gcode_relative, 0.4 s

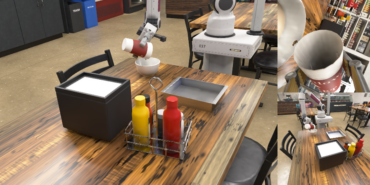R 476 -242 136, 94 26 -22, 3 58 82, 66. Camera 1496 419 519, -74 -49 -45, -53 84 -5

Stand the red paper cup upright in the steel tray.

G91 G1 X0.0 Y0.0 Z0.0 A4.7 B1.7 C-1.4 S63.1
